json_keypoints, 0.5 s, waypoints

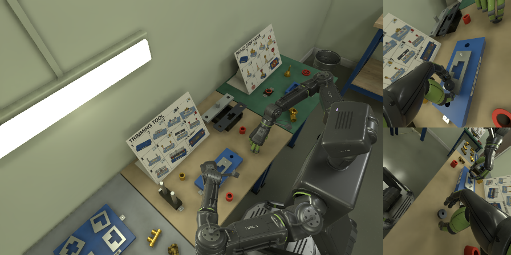R 322 -145 41, -1 -1 -100, 13 99 -1, 46, tips 15 16 124, 24 77 126, 6 78 125, -10 40 66, -21 39 60. L 437 139 57, 0 0 -100, -64 77 0, 37, tips 15 -21 125, 24 -73 125, 6 -73 125, -10 -40 66, -21 -39 59. Base. Camera 167 585 1143, 39 -47 -79, -81 -58 -6
{"right": {"points": [323.2, -143.9, 160.8, 317.4, -177.5, 41.1, 325.9, -111.9, 40.6], "thumb": [15.1, 16.2, 124.5], "index": [23.9, 77.2, 125.5], "middle": [6.0, 77.7, 125.5], "ring": [-10.0, 39.8, 65.6], "little": [-21.1, 38.7, 59.8]}, "left": {"points": [436.7, 138.8, 176.7, 418.8, 160.9, 56.7, 454.9, 117.2, 56.6], "thumb": [15.0, -21.1, 124.6], "index": [24.0, -72.7, 125.2], "middle": [5.9, -73.0, 125.2], "ring": [-9.7, -40.0, 65.9], "little": [-21.4, -39.2, 59.3]}, "base": [0.0, 0.0, 0.000]}

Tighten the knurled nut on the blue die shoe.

{"right": {"points": [322.8, -143.4, 161.1, 317.4, -176.7, 41.4, 325.9, -112.0, 40.8], "thumb": [15.1, 16.4, 124.5], "index": [23.9, 76.4, 125.5], "middle": [6.0, 77.5, 125.4], "ring": [-10.3, 40.2, 66.1], "little": [-21.5, 38.4, 60.5]}, "left": {"points": [437.1, 141.5, 176.9, 408.1, 142.5, 57.0, 465.2, 140.7, 56.8], "thumb": [15.0, -20.5, 124.6], "index": [24.0, -72.1, 125.3], "middle": [5.9, -73.0, 125.3], "ring": [-9.8, -39.2, 65.4], "little": [-20.9, -39.2, 59.1]}, "base": [0.0, 0.6, 0.000]}
